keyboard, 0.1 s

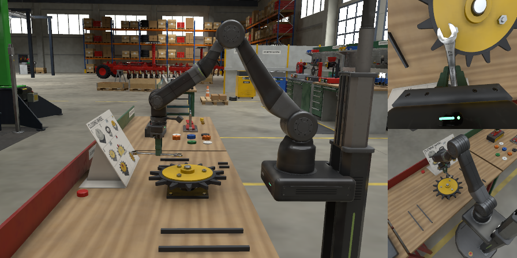R -141 370 1364, -1 100 2, -8 2 -100, 17. Base. Camera 510, 0 19 98, 100 -1 0

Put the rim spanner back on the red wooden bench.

> d12 w12 q4 x17
